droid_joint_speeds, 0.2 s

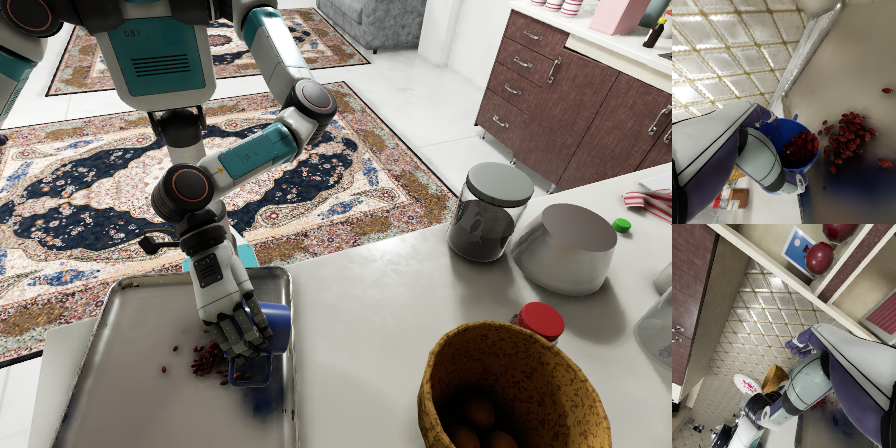R joints 0 42 15 123 -85 35 -121, 498 -231 304, 26 96 12, 97 -25 -4, 93, tips 15 -10 122, 21 103 119, 4 105 123, -13 105 119, -28 101 98. L joints 65 14 -70 76 13 -79 45, 695 38 81, 21 35 -91, -98 15 -16, 74, tips 16 -5 123, 21 -97 121, 4 -90 123, -13 -87 119, -28 -88 105. Torso joints 517. Camera 1015 39 595, -66 29 -69, 36 93 4

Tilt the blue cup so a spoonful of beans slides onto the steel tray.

[0.03, 0.00, -0.02, -0.04, 0.01, 0.00, -0.01, 0.00, 0.000, 0.000, 0.000, 0.000, 0.000, 0.000, 0.000, 0.000, 0.000, 0.000, 0.000, 0.000, 0.000, 0.000, 0.000, -0.11, 0.24, 0.42, 0.14, 0.47, 0.31, 0.01, 0.37, 0.000, 0.000, 0.000, 0.000, 0.000, 0.000, 0.000, 0.000, 0.000, 0.000, 0.000, 0.000, 0.000, 0.000, 0.000, 0.000]
